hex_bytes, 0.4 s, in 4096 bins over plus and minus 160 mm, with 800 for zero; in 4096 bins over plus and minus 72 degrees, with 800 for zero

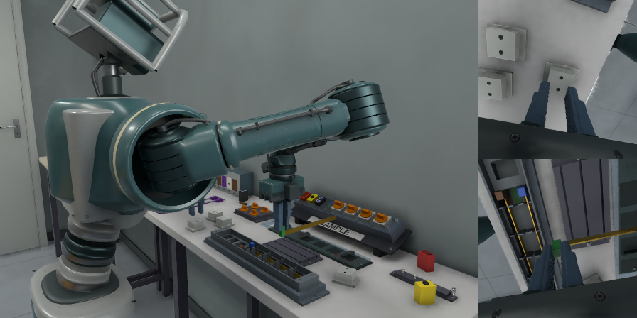R 103 336 887, 0 100 0, 81 0 59, 11. L -139 377 1130, 1 100 1, -78 1 -62, 22. Base. Camera 1288, 0 18 98, 100 1 0

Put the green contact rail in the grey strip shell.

8A17857FD8027FF9C7FFF800800800800800800CD4800800800
